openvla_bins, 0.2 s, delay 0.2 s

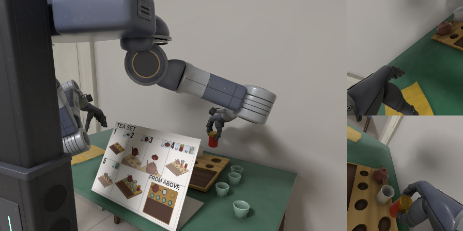R 190 95 1069, -8 91 41, -36 -41 84, 39, tips 15 19 124, 24 73 125, 7 74 125, -10 42 56, -22 41 51. L -393 62 1139, 0 98 22, -55 18 -82, 96, tips 15 12 123, 21 -106 124, 4 -106 125, -13 -107 122, -28 -104 102. Base. Camera 470, 0 -98 -22

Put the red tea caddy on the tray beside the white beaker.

130 145 130 128 127 127 64 128 128 128 128 128 128 128 128 128 128 128 128 128 128 128 128 128 128 128 128 128 255 128 128 128 128 128 128 128 128 128 128 128 128 128 128 128 128 128 128
